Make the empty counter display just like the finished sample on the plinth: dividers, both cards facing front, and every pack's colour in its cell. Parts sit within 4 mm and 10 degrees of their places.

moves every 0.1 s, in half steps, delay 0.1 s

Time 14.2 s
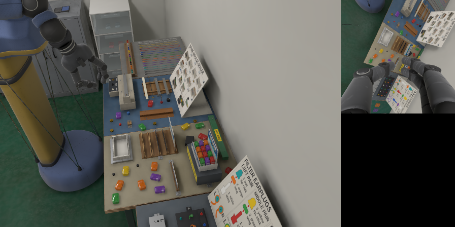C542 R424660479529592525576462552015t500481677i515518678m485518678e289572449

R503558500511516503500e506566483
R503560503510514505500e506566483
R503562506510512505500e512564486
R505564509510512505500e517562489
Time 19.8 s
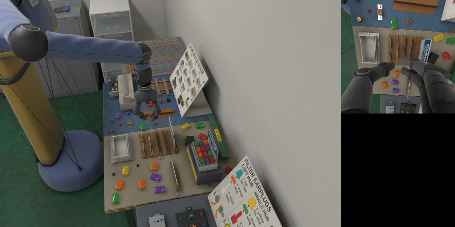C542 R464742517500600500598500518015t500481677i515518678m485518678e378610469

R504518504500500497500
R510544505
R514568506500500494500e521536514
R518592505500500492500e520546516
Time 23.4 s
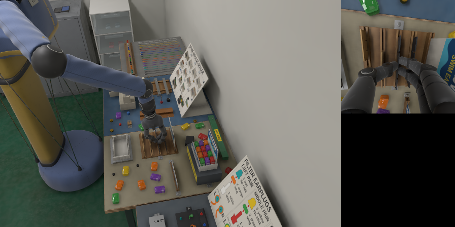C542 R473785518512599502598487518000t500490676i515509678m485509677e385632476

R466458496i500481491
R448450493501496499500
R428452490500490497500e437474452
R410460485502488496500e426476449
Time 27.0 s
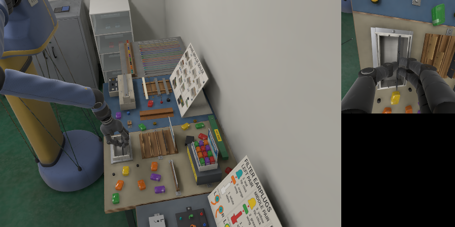C542 R426782510523597505596477517000t500490675i515509677m485509677e341629450

R492498500
R490498501
R490500501
hold
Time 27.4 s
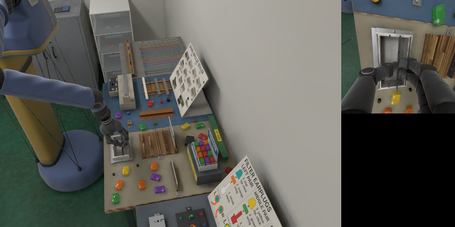C542 R425782510523597505596476517000t500491675i515509677m485509677e340629450

R493502501499500501500
R497502503497500506500
R500504503498500510500
R503502503498500513500e540498515
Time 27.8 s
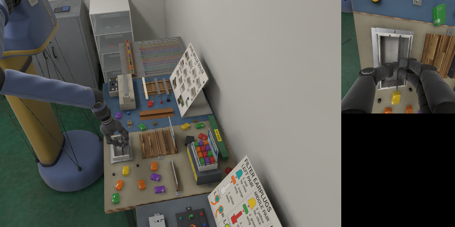C542 R426783510522597504596477517000t500491675i515509677m485510677e342630451

R503500503496500517500
R503498503496500517500
R501496501497500511500
hold
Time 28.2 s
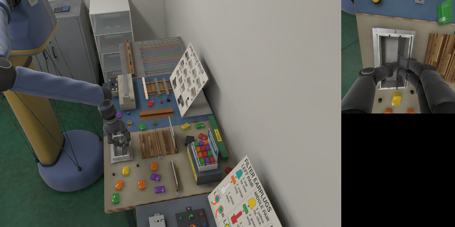C542 R426784510512599502598488517000t500491675i515509677m485509677e350629454

hold
hold
Rt500517491i500485493m500485493
Rt500506497i500495498m500495498
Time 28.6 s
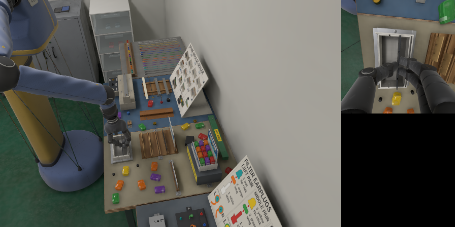C542 R426783510510600502598490517000t500491675i515509677m485509677e352629455

Rt500499500i500501500m500501500
Rt500498500i500502500m500502500
Rt500498500i500503500m500503500
Rt500497500i500504500m500504500
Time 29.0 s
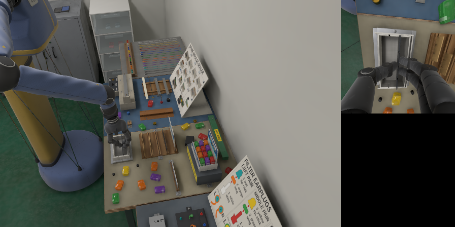C542 R426783510510600502598490517000t500489676i515511678m485511678e352629455

Rt500495500i500506500m500505500
hold
Rt500497501
R500496503i500503501m500503501
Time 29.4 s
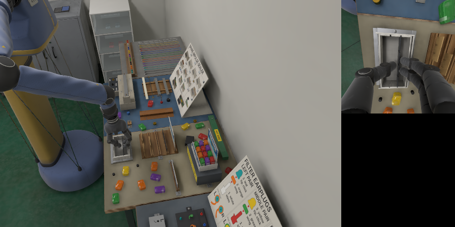C542 R426783510510600502598490517009t500484676i515515677m485515677e352629455

hold
Ri500503501m500503501
R499496501i500504502
R500492503
R503488503m500503502
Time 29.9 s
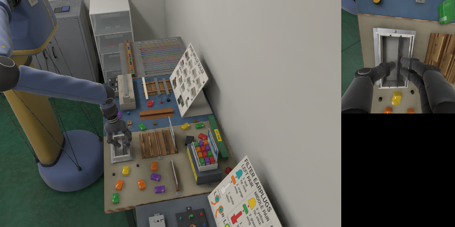C542 R426783510510600502598490517011t500482677i515516677m485516678e352629455

R518482505m500503501
R538474509500500497500m500501501
R566468516499500493500
R590468521498500489500i500499500m500499500e547494522
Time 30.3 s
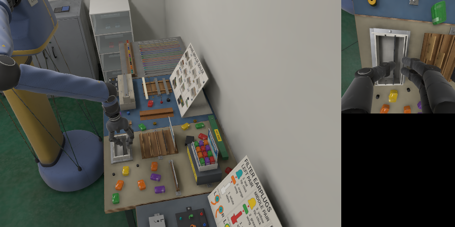C542 R431780511511599502598489517014t500482677i515518679m485518679e353629455

R608474523498500486500i500498499m500498499
R615482525501500483500
R615492522502500482500e547514528
R611500521505498482500e550514531
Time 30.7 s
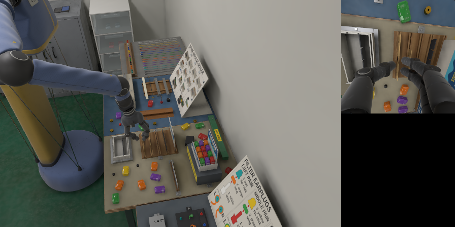C542 R454775515520598501596480517012t500482677i515517678m485517678e364629461

R597508520505498485500
R576512515505498487500t500499500
R545510511505500490500
R522506507502500493500
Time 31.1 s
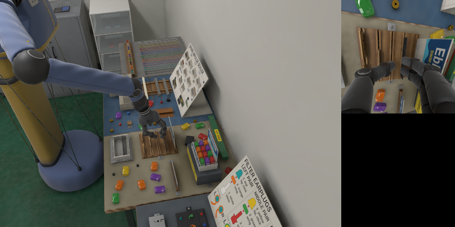C542 R476777519530595505594470517012t500482677i515517678m485517678e374632467

R507500502
hold
hold
hold
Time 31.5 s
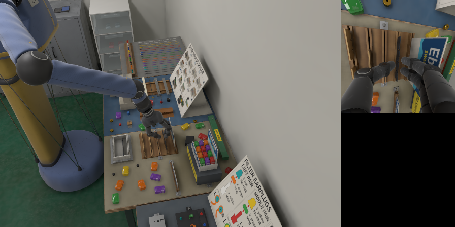C542 R480778520532594506593467517013t500481677i515517678m485517678e375633468

R501506501
R506516503
R507524505
R508526503500500497500e516516515
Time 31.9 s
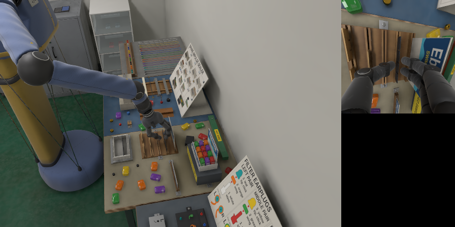C542 R480780520532594506593467517013t500481677i515517678m485517678e376635469

R506520503
R503510503
R499504501
hold
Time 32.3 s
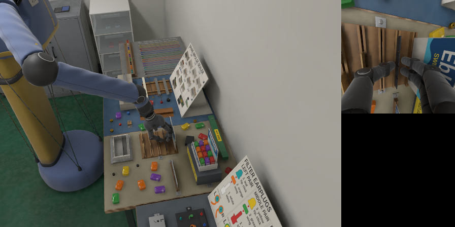C542 R482785520533594506593466517013t500481677i515517678m485517678e378637471

hold
hold
Rt500506500i500495500m500495500
hold
Rt500506500i500495500m500495500
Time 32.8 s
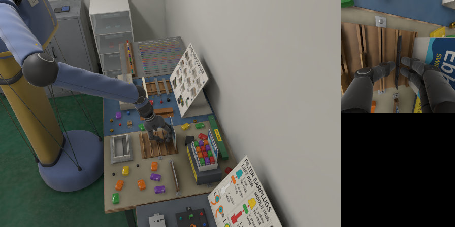C542 R482786520533594506593466517011t500483677i515516678m485516678e378637471

Rt500506500i500495500m500494500
Rt500505500i500495500m500495500
Rt500502499i500499499m500499499
Rt500511494i500492496m500492496
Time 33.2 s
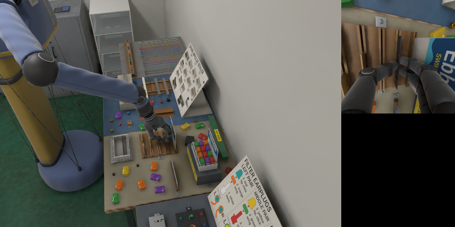C542 R482785520533594506593466517000t500488678i515511679m485511679e378637471

Rt500520489i500485493m500485493
Rt500526485i500480490m500480490
Ri500481491
R500494503
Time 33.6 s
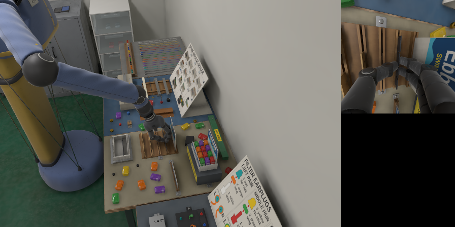C542 R482786520533594506593466517000t500490676i515509677m485509678e378637471

R500490503
R493482501
R483472499
R463462496500500503500
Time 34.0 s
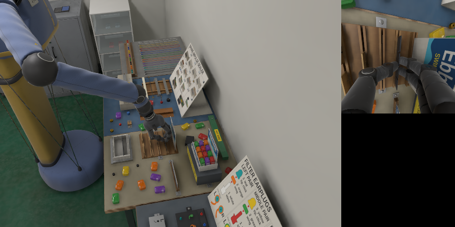C542 R481784520533594506593466517000t500490676i515509677m485509677e377636470

R437454493498496507500
R416452488497492511500e456468467
R397460485496488517500e460466471
R386474482495486524500e466474477
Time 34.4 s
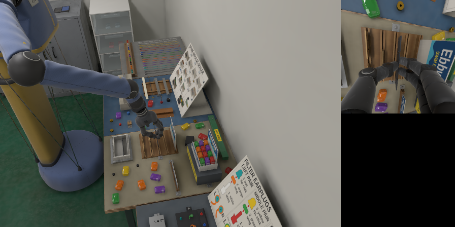C542 R469775518529595506593470520000t500490676i515509677m485509677e368631463

R382488481495484527500e470482482
R383498479492482527500e477488486
R383508479490482528500e489494494
R395514483490486525500e494500497
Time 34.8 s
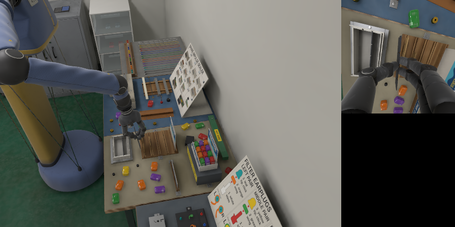C542 R443773513512599504594487533000t500490676i515509677m485509677e360625458

R411518486492488521500e500502500
R435516491495492515500e501508501
R459510497495496510500e501510501
R477506499497498506500e506506503
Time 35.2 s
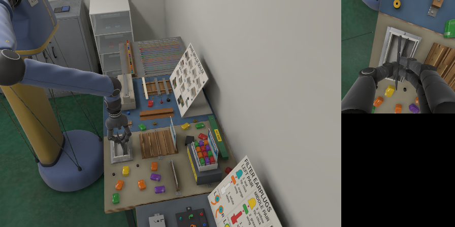C542 R425776510499600499591501541000t500490676i515509677m485509677e357625457

hold
hold
hold
R500500503504498496500
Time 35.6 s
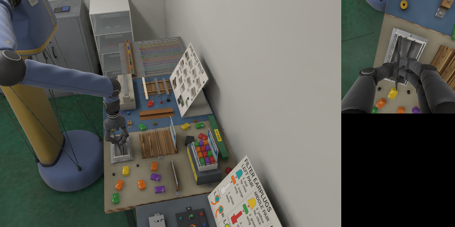C542 R422778509496600498591504542000t500490676i515509677m485509677e358626457

R500504503506496492500
R496506501505498493500
R496508501502504496500
R494508503499520499500
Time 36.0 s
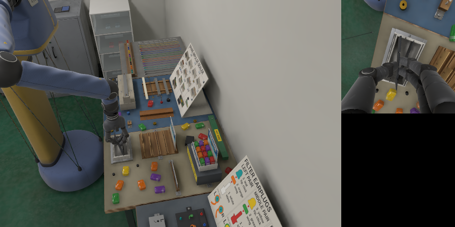C542 R422779510500600501590500544000t500490676i515509677m485509677e354626456

R494506503500534500500
R494504503500532500500
R493504501500524500500
R496506501500512500500
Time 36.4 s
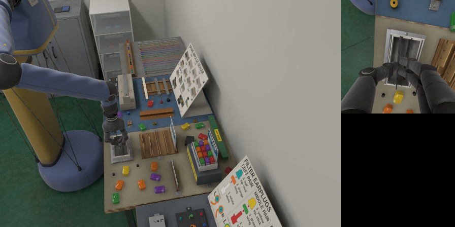C542 R421781510500600501597500525000t500491676i515509677m485509677e354628455

R497504500
R499502501
R499502501
hold
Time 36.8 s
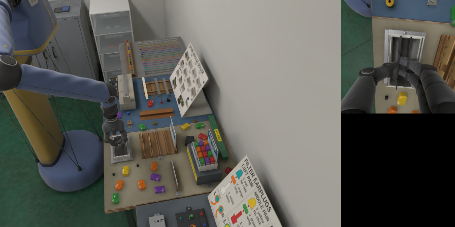C542 R421782509500600501598500520000t500491675i515510677m485509677e354629456

hold
hold
R497496503499502499500t500523487i500480490
hold
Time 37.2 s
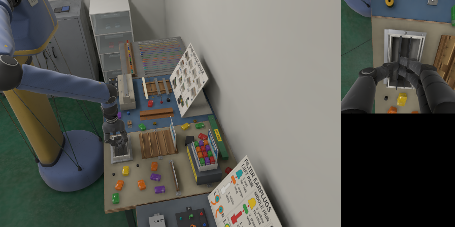C542 R421783509500600501598500520000t500491675i515510677m485509677e354629456

R499498501
hold
R500498503501502499500
R503498503
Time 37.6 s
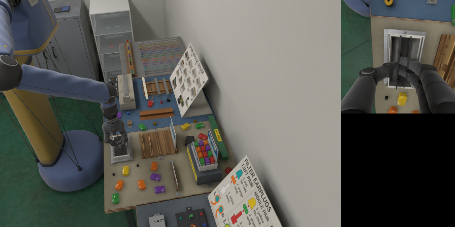C542 R421783509501600500598499519000t500491675i515510677m485509677e354629456

R503498503
R504496504
R506496503e514496506
R506498503e514496506
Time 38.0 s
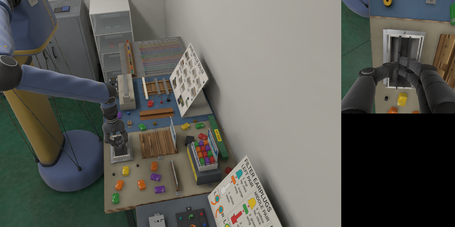C542 R421783509501600501598499518000t500491675i515509677m485509677e354629456

R507498505499500499500e506504503
hold
R503500503500500497500
R501500501500500494500
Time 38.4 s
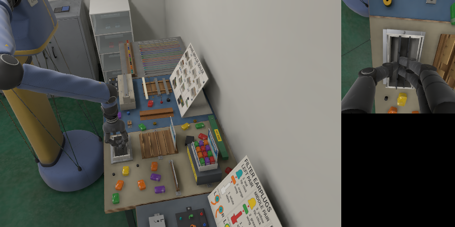C542 R421783509501600500598499518000t500490676i515509677m485509677e355629456

R499500501502500490500
R496500501503500486500
R494500503504500483500
R493498501504500483500
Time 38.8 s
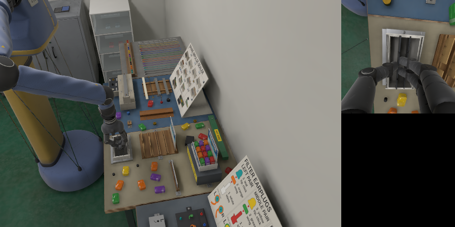C542 R421784509507600501598493518000t500490675i515509677m485509677e350629454

R496500501502500487500
hold
hold
R499496501497500500500
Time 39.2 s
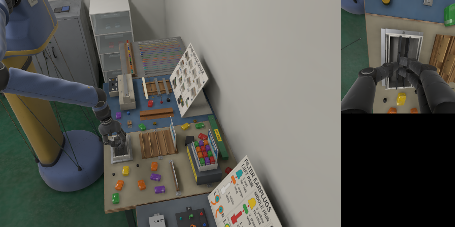C542 R421784509515599503597485518000t500491675i515509677m485509677e344629452

R499494501496500498500
R499494501496500498500
R499494499
R497496500499500499500
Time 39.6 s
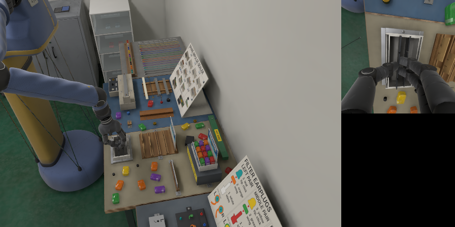C542 R421783509515599500597485518000t500491675i515509677m485509677e345629452

hold
R497500503496500498500
R498502504
Rt500523488m500480490
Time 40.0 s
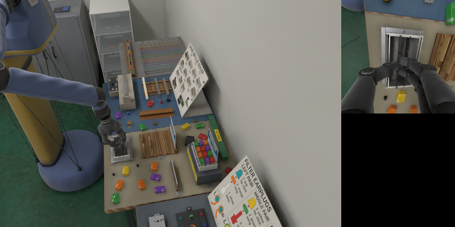C542 R421784509516599499597485519000t500491675i515509677m485509677e345629452

R498500504
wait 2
Rt500517492i500485493m500485493
Rt500506498i500495498m500495498
Rt500499500i500501500m500501500
